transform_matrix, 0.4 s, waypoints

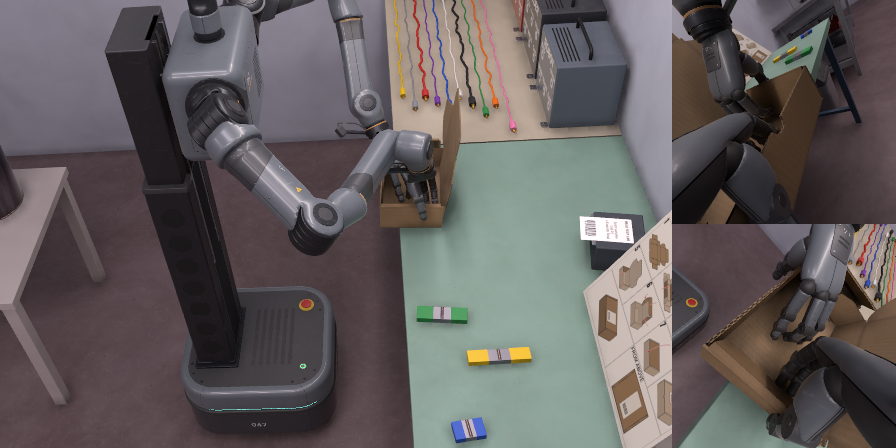R 500 -90 840, 15 -37 -92, 6 93 -37, 30, tips 16 21 123, 25 68 123, 6 66 122, -15 69 121. L 425 39 810, 3 -13 -99, -60 79 -12, 96, tips 17 18 119, 29 -107 123, 6 -107 122, -18 -112 119. Base. Camera 411 -1507 2181, -6 72 -69, 100 2 -7
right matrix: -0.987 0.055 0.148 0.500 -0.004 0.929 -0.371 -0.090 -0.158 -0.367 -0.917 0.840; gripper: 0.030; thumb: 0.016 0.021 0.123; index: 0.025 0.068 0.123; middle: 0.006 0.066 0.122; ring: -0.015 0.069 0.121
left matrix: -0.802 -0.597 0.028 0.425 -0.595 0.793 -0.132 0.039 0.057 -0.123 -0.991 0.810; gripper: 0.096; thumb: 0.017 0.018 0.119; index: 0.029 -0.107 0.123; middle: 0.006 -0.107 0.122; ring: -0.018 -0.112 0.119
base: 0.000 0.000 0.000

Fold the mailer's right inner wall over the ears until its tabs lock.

right matrix: -0.995 0.061 0.084 0.500 0.025 0.928 -0.371 -0.084 -0.101 -0.367 -0.925 0.837; gripper: 0.013; thumb: 0.021 0.061 0.109; index: 0.024 0.053 0.119; middle: 0.006 0.060 0.121
left matrix: -0.800 -0.599 0.022 0.427 -0.596 0.792 -0.133 0.041 0.062 -0.120 -0.991 0.808; thumb: 0.017 0.019 0.119; index: 0.029 -0.111 0.121; middle: 0.006 -0.106 0.125; ring: -0.018 -0.111 0.118
base: 0.000 0.000 0.001
